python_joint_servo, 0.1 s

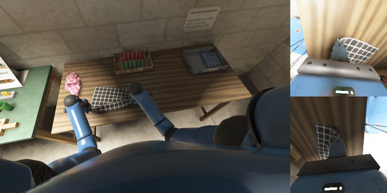R joints -28 8 103 -5 -102 -61, 469 -28 99, 18 0 -98, -98 3 -18, 3. L joints 17 5 99 3 -94 -106, 485 329 53, 18 -1 -98, 98 1 17, 3. Torso joints 748. Base. Camera 94 -13 836, 47 -9 -88, -19 -98 0
right.servo_j([-0.493, 0.139, 1.802, -0.087, -1.783, -1.069])
right.gripper.move(0.003)
left.servo_j([0.304, 0.080, 1.729, 0.058, -1.642, -1.858])
left.gripper.move(0.003)
torso.move(0.748)
base.move(0.000, 0.000, 0.000)

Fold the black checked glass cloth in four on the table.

right.servo_j([-0.498, 0.148, 1.792, -0.088, -1.782, -1.065])
right.gripper.move(0.002)
left.servo_j([0.309, 0.090, 1.715, 0.058, -1.638, -1.862])
left.gripper.move(0.004)
base.move(-0.002, -0.002, 0.001)
